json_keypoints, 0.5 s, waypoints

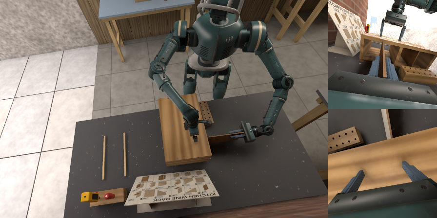R 563 -91 163, -3 13 -99, 97 24 0, 108. L 547 135 114, 24 -97 0, -97 -24 0, 18. Base. Camera 935 -142 1105, -47 -13 -87, -13 99 -8
{"right": {"points": [566.7, -106.6, 281.5, 501.0, -106.3, 162.5, 624.8, -75.5, 162.6]}, "left": {"points": [517.9, 251.8, 114.7, 528.8, 130.8, 114.1, 565.3, 140.0, 114.3]}, "base": [0.0, 0.0, 0.000]}

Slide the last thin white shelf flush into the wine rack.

{"right": {"points": [566.0, -107.2, 271.4, 500.9, -106.4, 152.1, 624.7, -75.5, 153.0]}, "left": {"points": [537.8, 176.5, 115.0, 548.9, 55.6, 114.2, 585.4, 64.7, 114.3]}}
